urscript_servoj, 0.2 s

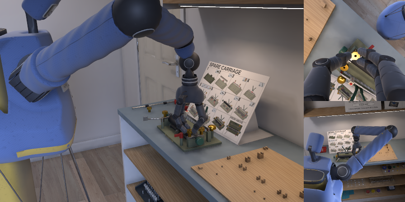R joints 127 46 -123 123 -72 18 24, 637 -266 94, 0 1 -100, -75 66 0, 14, tips 0 -19 176, 15 18 178, -15 17 178. Torso joints 587. Base. Camera 323 -1454 597, 13 94 -30, 99 -15 -5
servoj([2.2190, 0.8068, -2.1545, 2.1527, -1.2521, 0.3092, 0.4157])
rq_move(232)
set_thumb([0.000, -0.019, 0.176])
set_index([0.015, 0.018, 0.178])
set_middle([-0.015, 0.017, 0.178])
set_torso([0.587])
set_base([0.000, 0.000, 0.0000])

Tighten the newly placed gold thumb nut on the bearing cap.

servoj([2.2009, 0.8162, -2.1315, 2.1562, -1.2684, 0.2986, 0.8431])
rq_move(255)
set_thumb([0.000, -0.013, 0.173])
set_index([0.015, 0.012, 0.176])
set_middle([-0.015, 0.012, 0.176])
set_torso([0.590])
set_base([0.000, 0.000, 0.0001])
